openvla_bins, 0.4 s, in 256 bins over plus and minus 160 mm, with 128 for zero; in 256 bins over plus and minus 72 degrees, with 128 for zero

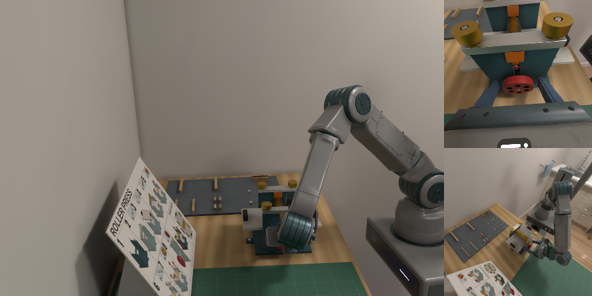R 172 254 1279, 2 30 95, 100 -5 0, 80. Base. Camera 753, -4 -93 -35

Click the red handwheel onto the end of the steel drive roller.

128 125 119 128 128 128 185 128 128 128
